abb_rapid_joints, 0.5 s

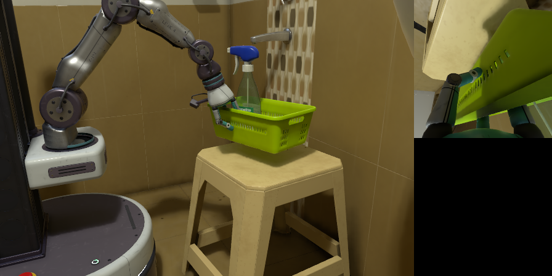R joints 13 29 101 28 -28, 502 -99 517, 37 -8 -92, 90 29 33, 0, tips 0 -8 122, 3 2 122, -4 2 122. Torso joints 152. Camera 87 -966 785, 34 89 -30, 93 -37 -3
MoveAbsJ [12.6,28.7,100.9,28.0,-28.4], vmax, fine, tool0;
g_MoveTo 0.0;
Set_thumb [0.0,-8.1,122.0];
Set_index [3.2,1.8,121.8];
Set_middle [-3.6,2.1,121.9];
Set_torso [151.7];

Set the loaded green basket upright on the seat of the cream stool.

MoveAbsJ [15.0,35.2,101.2,20.4,-28.4], vmax, fine, tool0;
g_MoveTo 47.3;
Set_thumb [0.0,19.9,100.9];
Set_index [-30.8,-18.1,73.8];
Set_middle [30.4,-17.9,73.0];
